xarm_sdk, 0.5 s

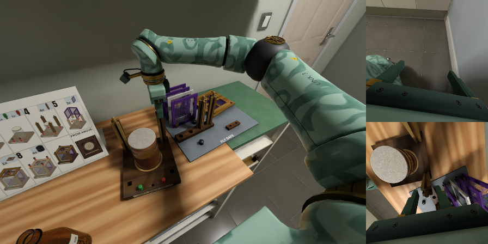R 546 -135 1021, 0 0 -100, 99 -16 0, 43. L -97 336 468, -71 -1 -71, 12 98 -13, 110. Base. Head -27 44. Camera 150 -37 1350, 64 -32 -70, -45 -89 0
right.set_servo_cartesian([545.5, -135.3, 1021.1, -180.0, 0.1, 80.7])
right.set_gripper_position(329)
left.set_servo_cartesian([-97.0, 336.2, 467.9, -169.7, -44.2, 165.9])
left.set_gripper_position(850)
base.move(0.0, 0.0, 0.0)
head.move(-26.6, 44.3)

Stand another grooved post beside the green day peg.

right.set_servo_cartesian([544.8, -165.8, 1082.3, -180.0, 0.0, 88.3])
left.set_servo_cartesian([-97.1, 336.2, 467.8, -169.7, -44.2, 165.9])
